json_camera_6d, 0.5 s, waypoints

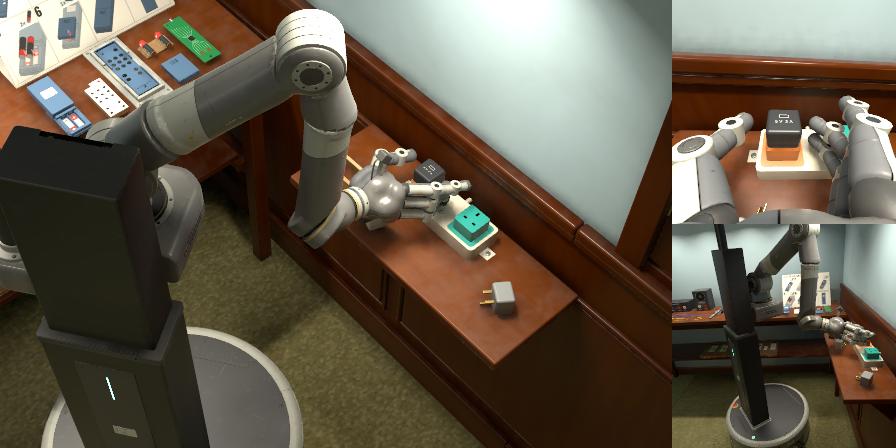R 174 -98 2027, 75 -32 57, 62 63 -47, 77, tips 0 -54 174, 30 83 182, 0 46 178, -30 49 181. Base. Camera 1652, 1 -60 -80
{"arm": {"position": [0.174, -0.098, 2.027], "rotation": [0.207, -0.711, -0.671, 0.623, 0.625, -0.470], "gripper": 0.077, "thumb": [0.000, -0.054, 0.174], "index": [0.030, 0.083, 0.182], "middle": [0.000, 0.046, 0.178], "ring": [-0.030, 0.049, 0.181]}, "base": [0.000, 0.000, 0.000]}

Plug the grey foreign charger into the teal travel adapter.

{"arm": {"position": [0.174, -0.097, 2.028], "rotation": [0.208, -0.712, -0.671, 0.623, 0.625, -0.470], "gripper": 0.060, "thumb": [0.000, -0.043, 0.175], "index": [0.030, 0.069, 0.184], "middle": [0.000, 0.042, 0.178], "ring": [-0.030, 0.043, 0.178]}, "base": [0.000, 0.000, 0.000]}
